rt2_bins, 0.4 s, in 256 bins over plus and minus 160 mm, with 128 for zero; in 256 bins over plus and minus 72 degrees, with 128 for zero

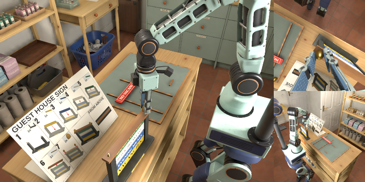R 348 218 215, 0 0 -100, -68 73 0, 24. Base. Camera 91 802 860, 34 -67 -66, -90 -44 -1

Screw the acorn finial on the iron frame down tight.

0 128 128 128 127 128 87 229 128 128 128
